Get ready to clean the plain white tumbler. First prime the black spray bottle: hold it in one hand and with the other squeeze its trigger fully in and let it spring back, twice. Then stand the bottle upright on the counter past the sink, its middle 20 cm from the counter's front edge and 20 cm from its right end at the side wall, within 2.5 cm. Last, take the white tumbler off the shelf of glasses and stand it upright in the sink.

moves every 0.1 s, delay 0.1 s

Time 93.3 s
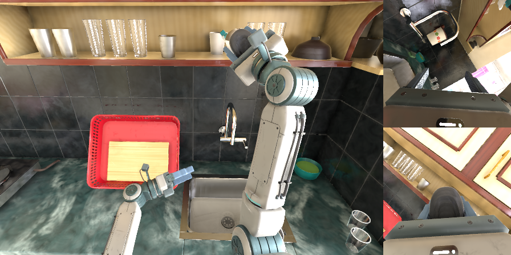C530 R531509392469472591572431503058e539610315 L503623393591483537506417445092e448646283 E502529

R501493519503503503500
R502491526503503503500
R502491531503504504500
R502490533504505504500
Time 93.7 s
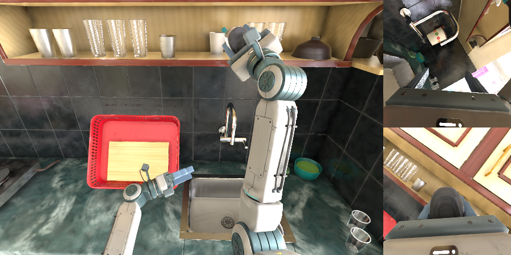C530 R532507399473469591575433499058e539608316 L503623393591483537507417445092e448646283 E502529

R502490534504505505500
R502490532503505505500
R502491529502505506500
R503492527501505506500
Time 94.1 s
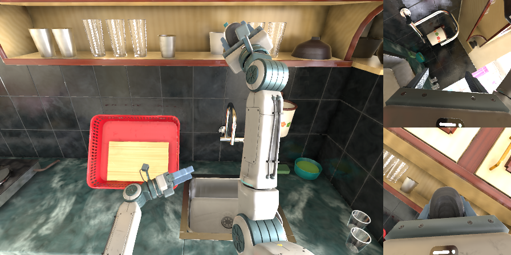C530 R532505412481465592578438493058e540604318 L503623393591483537507417445092e448646282 E502529

R503494526501505506500
R504494525501504505500
R505496525502504504500
R506497524502504502500
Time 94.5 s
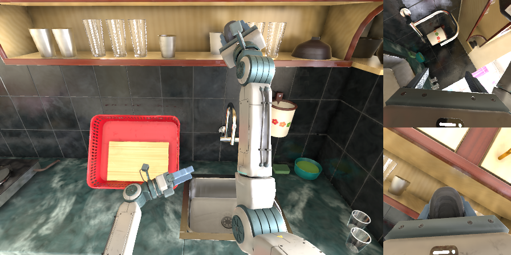C530 R533505423489465593582444489058e540599320 L503623393591483537507417445092e448646282 E502529

R506499523501504500500
R505499523501504497500
R504499522500504495500
R503501521500504491500
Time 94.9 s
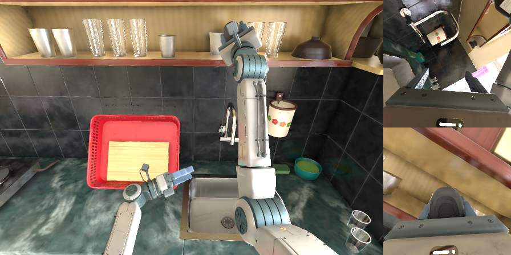C530 R535505432493465593581444485058e541595323 L503623393591483537507417445092e448646282 E502529

R502501519499504489500
R501501515499503490500
R500499510500502492500
hold
